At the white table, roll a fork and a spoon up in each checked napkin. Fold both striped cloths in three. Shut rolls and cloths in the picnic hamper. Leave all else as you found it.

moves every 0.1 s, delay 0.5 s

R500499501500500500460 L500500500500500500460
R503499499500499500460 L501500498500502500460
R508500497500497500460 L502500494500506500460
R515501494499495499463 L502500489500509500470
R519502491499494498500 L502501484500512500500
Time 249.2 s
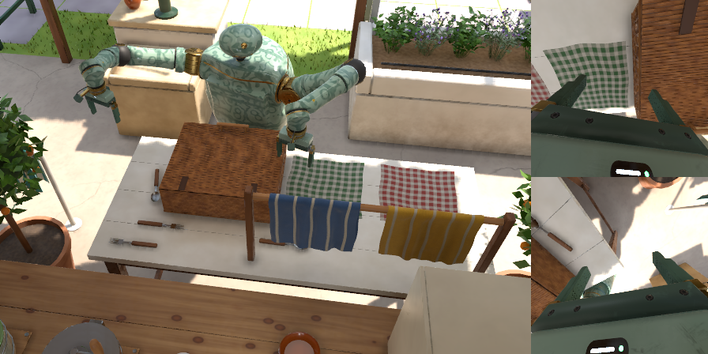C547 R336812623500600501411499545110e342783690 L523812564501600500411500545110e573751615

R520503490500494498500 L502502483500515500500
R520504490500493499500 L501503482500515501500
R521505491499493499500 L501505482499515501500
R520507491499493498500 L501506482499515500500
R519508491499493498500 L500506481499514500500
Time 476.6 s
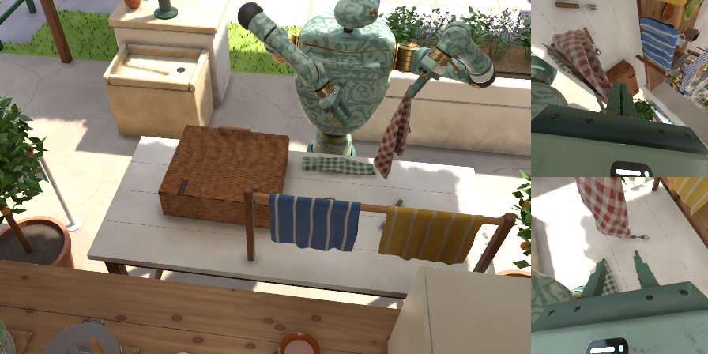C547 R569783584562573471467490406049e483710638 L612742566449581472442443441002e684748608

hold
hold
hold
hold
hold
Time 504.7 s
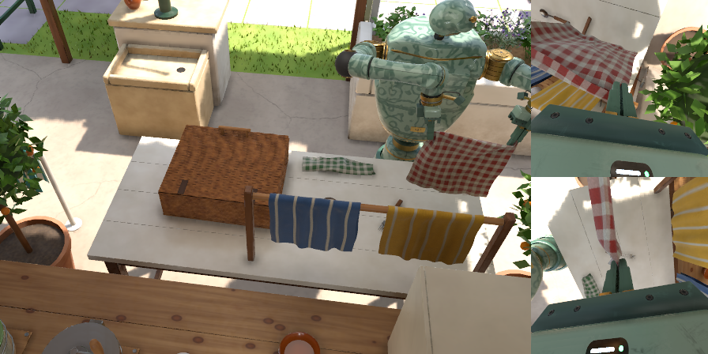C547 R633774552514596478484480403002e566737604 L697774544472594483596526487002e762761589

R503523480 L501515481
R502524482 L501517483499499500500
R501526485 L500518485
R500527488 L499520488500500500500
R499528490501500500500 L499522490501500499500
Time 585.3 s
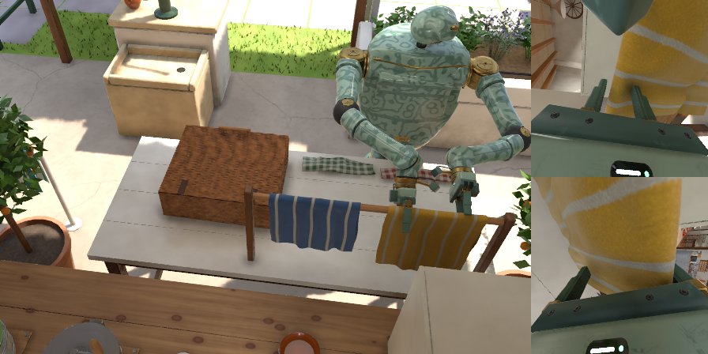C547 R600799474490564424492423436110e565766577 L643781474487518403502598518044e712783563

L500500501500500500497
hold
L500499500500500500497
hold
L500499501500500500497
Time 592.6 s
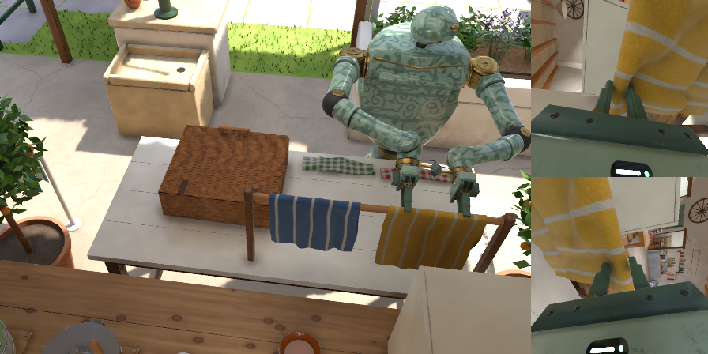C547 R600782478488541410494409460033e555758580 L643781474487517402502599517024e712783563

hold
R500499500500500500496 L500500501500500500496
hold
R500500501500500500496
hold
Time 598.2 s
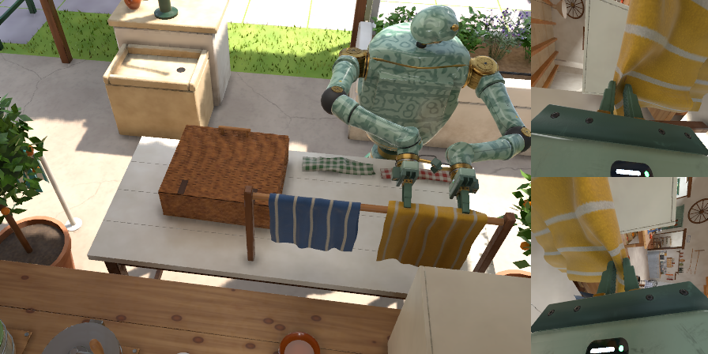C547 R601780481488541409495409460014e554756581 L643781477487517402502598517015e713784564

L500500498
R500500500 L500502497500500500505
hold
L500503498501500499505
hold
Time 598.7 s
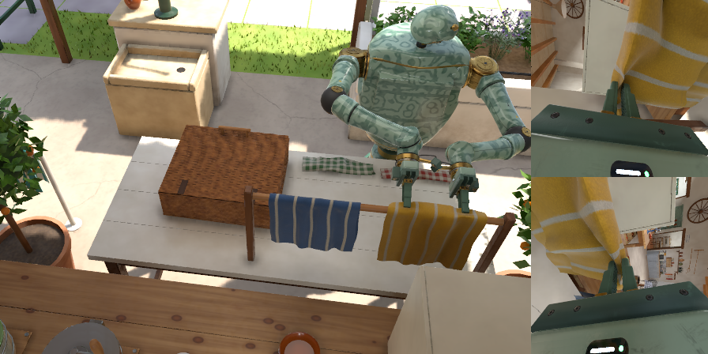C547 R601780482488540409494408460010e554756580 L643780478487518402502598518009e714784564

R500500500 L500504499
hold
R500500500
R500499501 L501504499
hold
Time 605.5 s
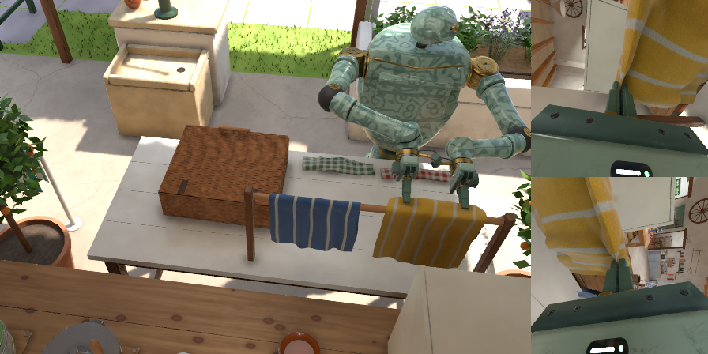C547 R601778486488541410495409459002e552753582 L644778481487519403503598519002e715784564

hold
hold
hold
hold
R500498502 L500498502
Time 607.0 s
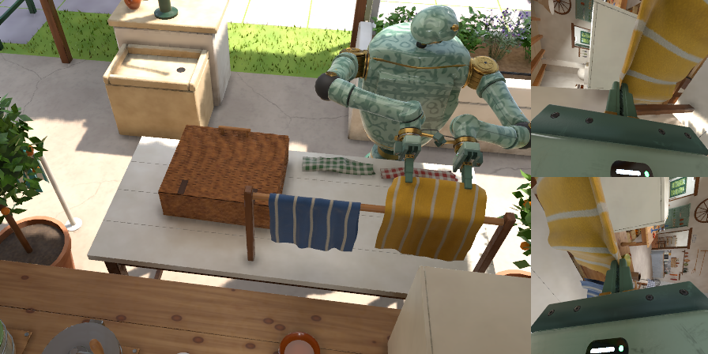C547 R603765497489546412494411454002e549743586 L645765491487529405503596529002e716778563

R502458511502500500500 L501458512506500499500
R502458511502500500500 L501457511506500499500
R502458511 L502457511505500500500
R501459512501500500500 L502459513505500500500
R503469521503500500500 L503469522506500499500
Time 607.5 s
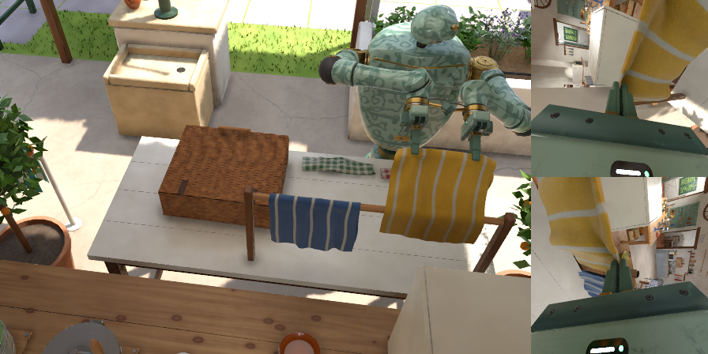C547 R604743504489552415493415448002e551730591 L646743498488542410505591542002e710761562

R504480531504500500500 L504480532507500499500
R505492540504500500500 L505492539506500499500
R505502544505500499500 L506502543505500499500
R505514541505500499500 L506514541506500499500
R504524537506501500500e486497511 L505524537507500499500
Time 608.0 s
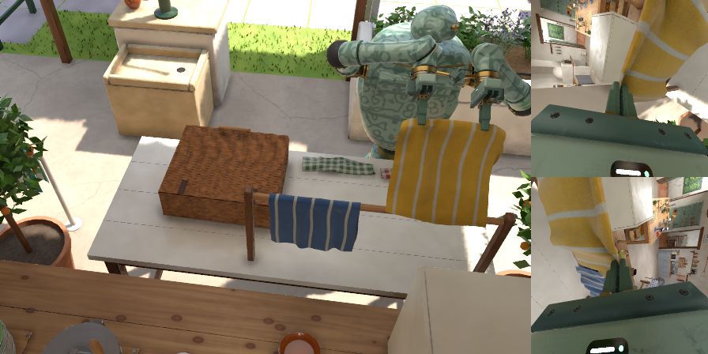C547 R604720510489555417492416446002e558719596 L647720504489552415506585552002e703742565

R503532531506501500500e487501507 L504533530506500499500
R503538526505500500500 L504538526506500499500
R502541522505500499500 L503541523506500499500
R502541520505500499500 L503542521505499499500
R502541520505500499500 L503542520505499500500e513510499
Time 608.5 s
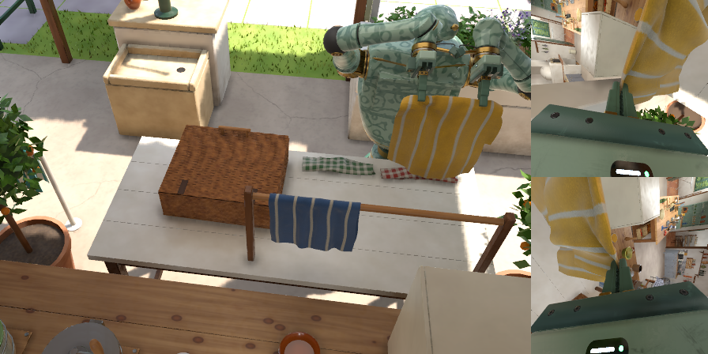C547 R607717530490561421492421440002e553713604 L649717524490560421508580560002e710731571

R502541521505500500500 L503541520506500500500e511513497
R502541520506501500500 L502541520506500499500
R502540520506501499500 L503541520505500499500
R502540519505500499500 L503541519506500499500
R502541518505500500500 L503541518506500499500e504515495
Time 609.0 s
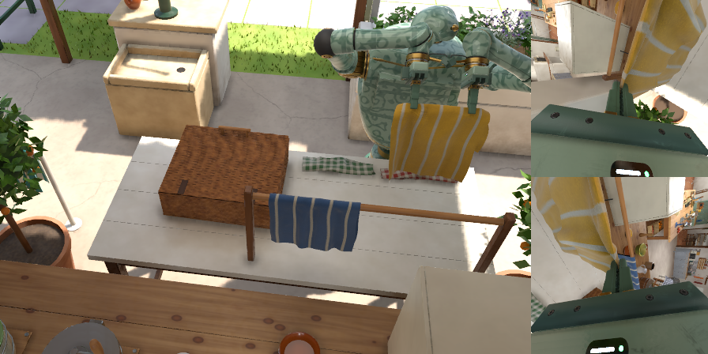C547 R609737544491567427491426433002e546716604 L651737538491567426509574566002e721732573

R502540517506500500500 L502540516505500499500
R502537514505500499500 L502537514505500499500
R501528510504500499500 L501528510504500499500
R500518507 L501518507
R500508504 L500508504501500500500
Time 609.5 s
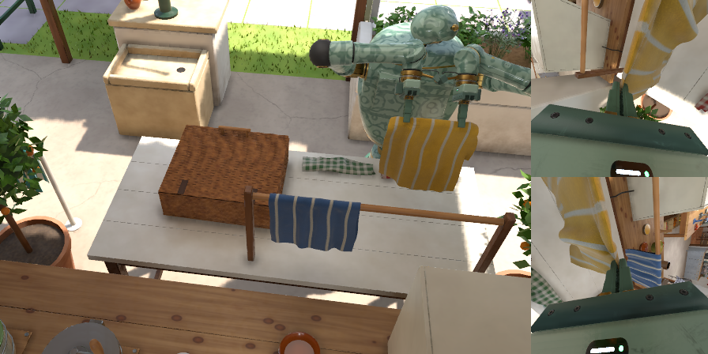C547 R610760555491574433490432427002e543724600 L653760549491574433509568573002e726738572

hold
hold
hold
hold
hold
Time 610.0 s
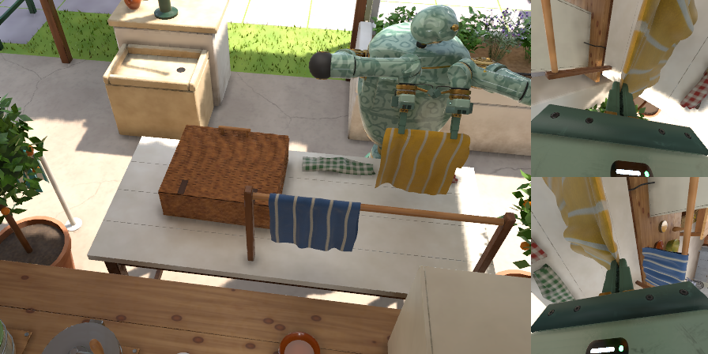C547 R611777561492579439489438422002e543731595 L653777555492578438510562578002e727744570

hold
hold
hold
hold
hold
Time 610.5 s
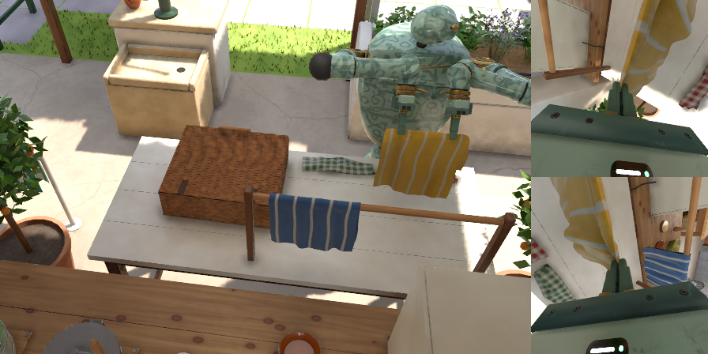C547 R611778561492579439489438422002e543731594 L653778556492579439510562578002e727745570

hold
hold
hold
hold
hold
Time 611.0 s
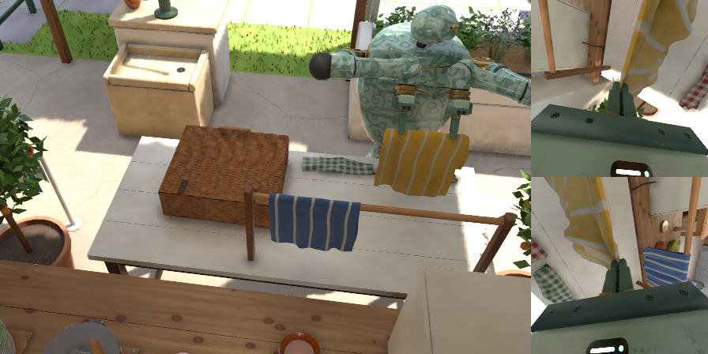C547 R611778561492579439489438422002e543731595 L653778556492579439510562578002e727745570

hold
hold
hold
hold
hold
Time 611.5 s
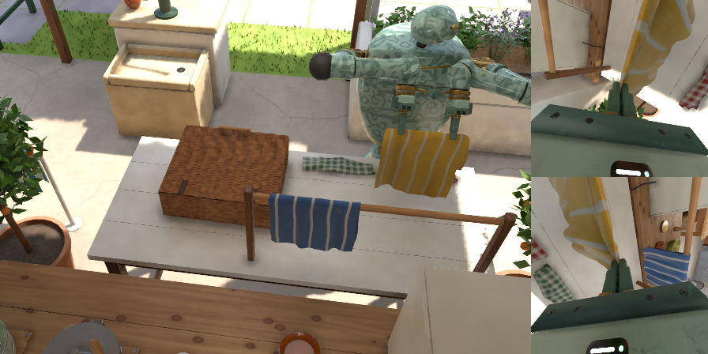C547 R611778561492579439489438422002e543731595 L653778556492579439510562578002e727745570

hold
hold
hold
hold
hold
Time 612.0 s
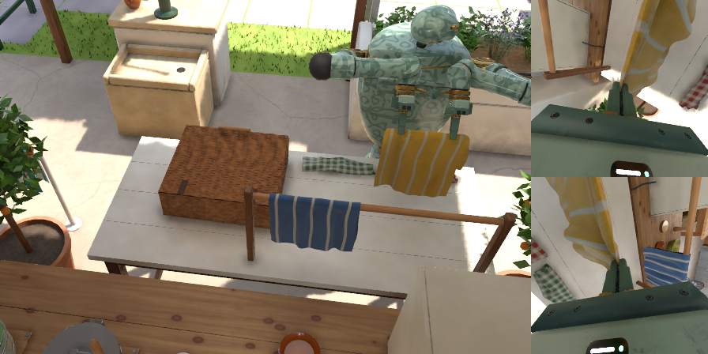C547 R611778561492579439489438422002e543731595 L653778556492579439510562578002e727745570

hold
hold
hold
hold
hold
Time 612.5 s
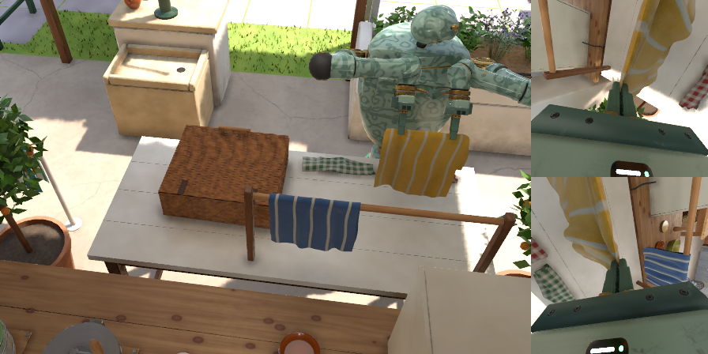C547 R611778561492579439489438422002e543731595 L653778556492579439510562578002e727745570

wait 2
R500505500 L500505500
R500512500 L500512500
R501518499501499500500 L501518499501501500500
R501522498e499507496 L500522498e501522495
R500523496e501511494 L500524495e499524494
R499522494 L499522493e499525495
R498521490 L498521490e501525496
R498520487 L498520487
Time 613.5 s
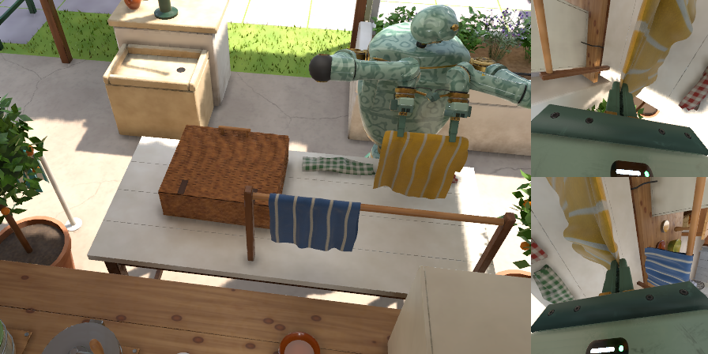C547 R611781561492579439489438422002e543732594 L653781556492579439510562578002e727746569

R498518485 L499518485
R498517484 L498517484
R498516483 L498516483
R498515483 L498516482
R498515483 L498516482
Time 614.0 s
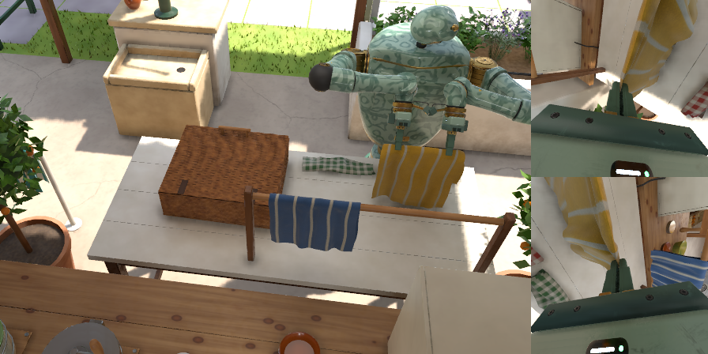C547 R611794557492579439490439422002e543739590 L653794551492579440511561579002e727759566

R498516483 L497516483
R498516483 L497515483
R498516483 L497515483
R498515482 L498516483
R498515482 L498516482
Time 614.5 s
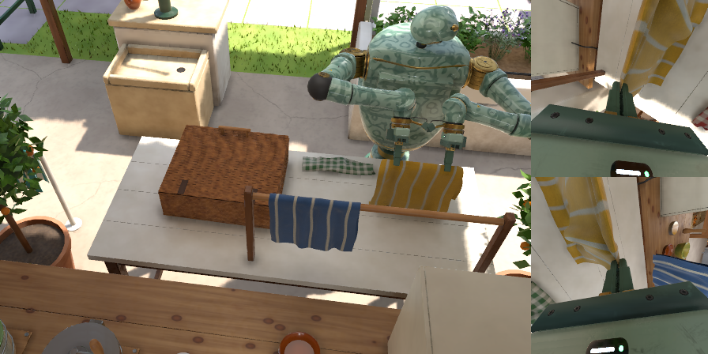C547 R610803547492579439490439422002e543746588 L652804542492579440511561579002e727772566

R498516483 L498516482
R498516483 L498516483
R498516483500500499500 L498515483
R498515483e502510498 L498515483
R498515482 L497516482
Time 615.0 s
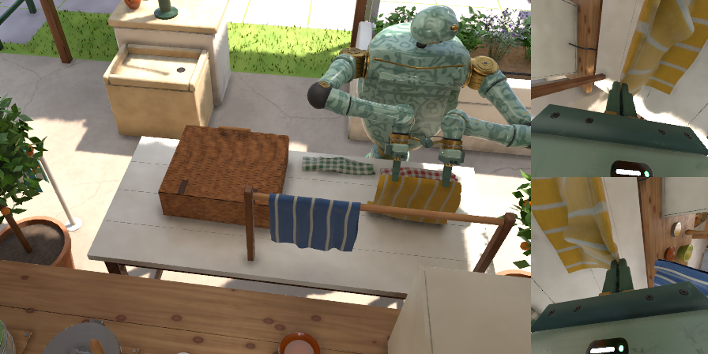C547 R608813537492579439490439421002e543754586 L650813532492579440511561579002e726782567

R498516482 L497516483
R498515483 L498515484
R498513485 L498513485
R499510489 L498510489
R499507493 L499507493
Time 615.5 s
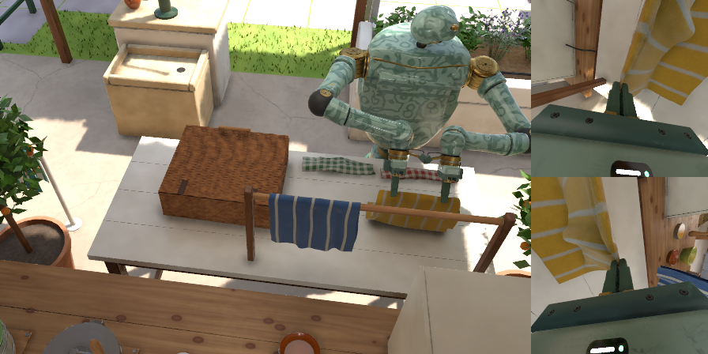C547 R607822528492579439490439421002e544761584 L649822522492579440511561579002e725789568

hold
hold
R500499501500501500500
hold
hold
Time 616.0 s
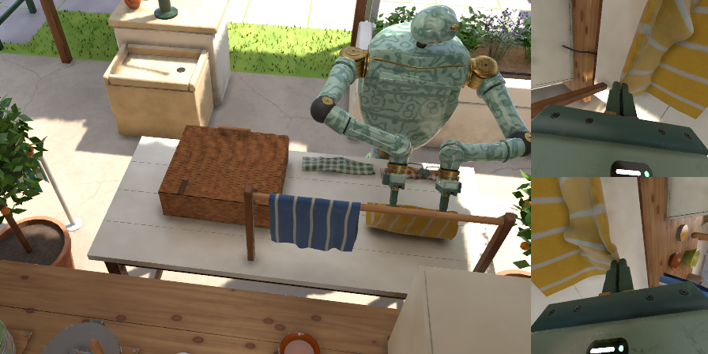C547 R606829520492579439490439421002e546767583 L648829514492579440511561579002e722793568

R501501505501500500500 L501502505
R501504511502500500500 L501504510
R502507516503500499500 L502507515501499500500
R502509518504500499500 L503510518502499500500
R502511519504500500500 L503512519
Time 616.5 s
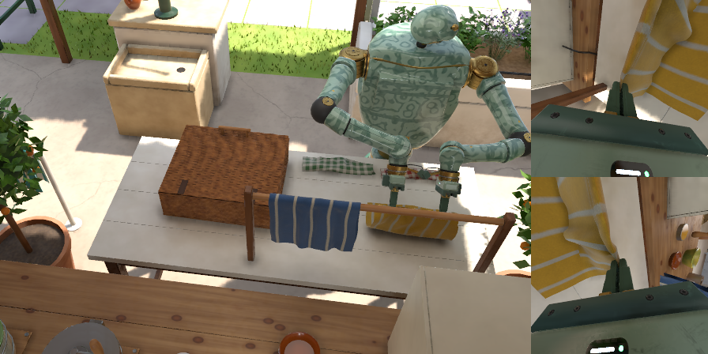C547 R606830519492579439490439422002e546768582 L648830513492579439511561578002e721793569

R502513518504500500500 L502513518501500500500
R502514517503500500500e500504500 L502514517502500500500
R502515517503500499500e500504500 L502514517
R503514516503500499500 L502515517502500499500
R502515516503500500500 L502516516502500499500
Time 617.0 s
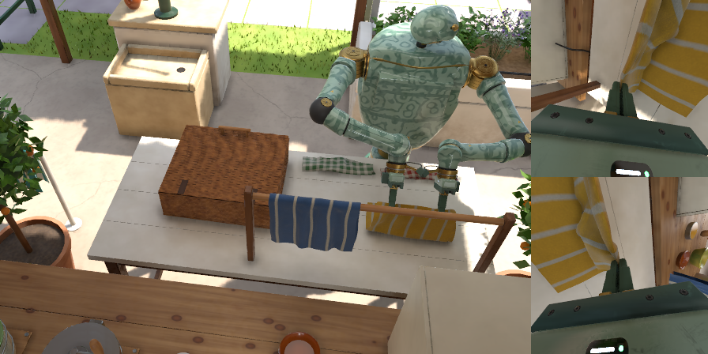C547 R607833526493582443489443419002e545769583 L649834520492580440510560579002e723795570

R502515516503500500500 L502515516502500500500
R502515516503500500500 L502515516
R502515516 L502515515501500500500
R502516516502500499500 L503516515502500499500
R502516515503500499500 L502516515
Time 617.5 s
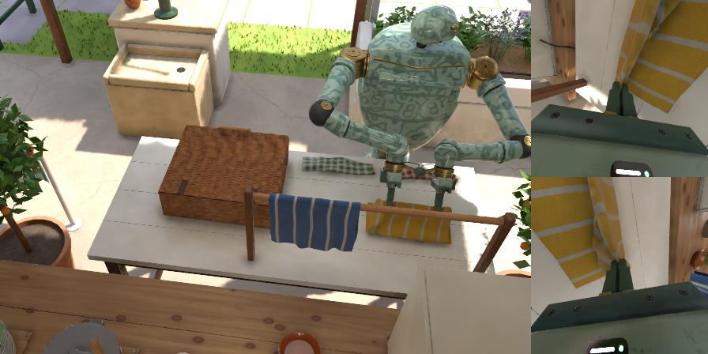C547 R608842535493585448489447416002e545772583 L650842529493582443510558581002e726800573

R502515515 L502516515501500500500
R502516515502500500500 L502516515502500500500
R502516515503500500500 L502516515
R502516514504500500500 L502516514501500500500
R502514513503500499500 L502515513501500500500
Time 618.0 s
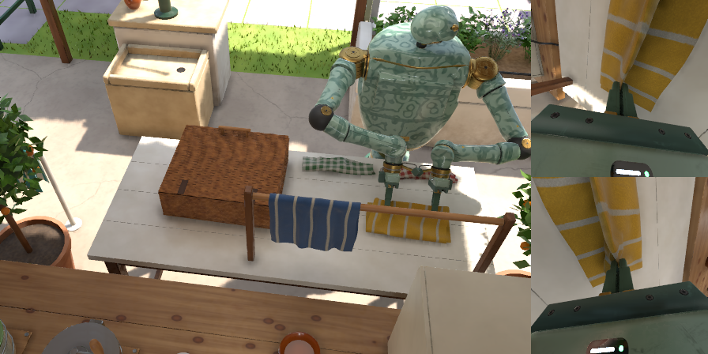C547 R609850544494587452488451413002e545777584 L651850538493583445511555583002e727804576

R501510510502500499500 L501510510
R500506506502500500500 L501507507
R500503504
L500501501
hold
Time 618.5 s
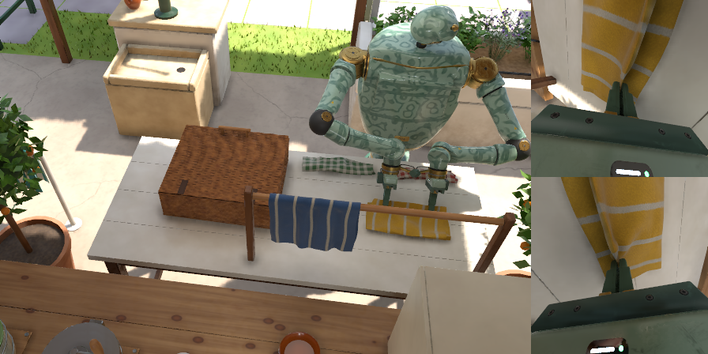C547 R610859551494590456488456411002e546783584 L652859545493584447511554584002e729809580

R500500500
R500500500500500500514 L500499501500500500514
hold
hold
L500500500
hold
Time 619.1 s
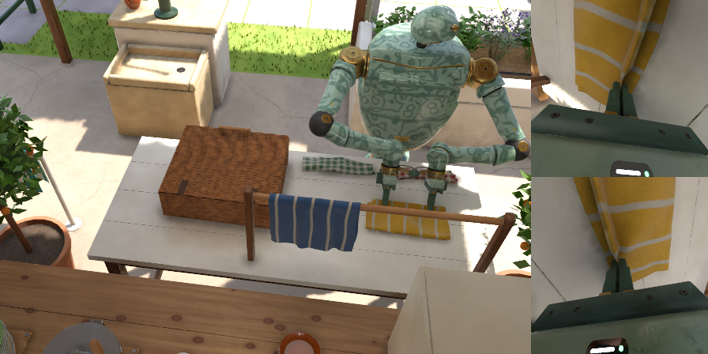C547 R610862554494591458488458410002e546785585 L653862548493585447511553584002e729811581

hold
R500499501e501496499 L500500502
R501500506501500500500 L501500506
R502500512502500500500 L501500512
R502499518503500499500 L502499518
R502497520504500499500 L503496521501500499500
